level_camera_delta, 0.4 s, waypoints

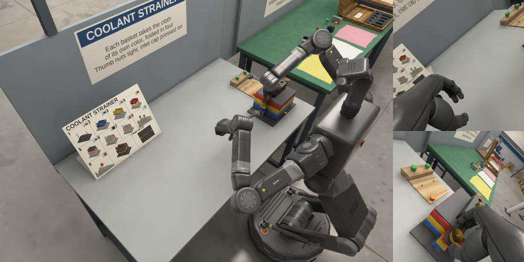R 381 1028 1145, 0 100 1, 51 -1 86, 28, tips 15 26 124, 24 69 126, 5 68 125, -10 43 56, -22 42 51. L 147 1026 875, 7 100 6, 60 0 -80, 28, tips 15 -25 124, 24 -68 125, 6 -69 125, -10 -40 66, -22 -39 59. Base. Camera 1188, 0 75 66, 100 0 0

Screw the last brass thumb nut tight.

R500495502500453500502t500500500i500500500m500505500r500500500l501500501 L501500500500500500501t500500500i500501500m500501500r500500500l501500499 B500500500
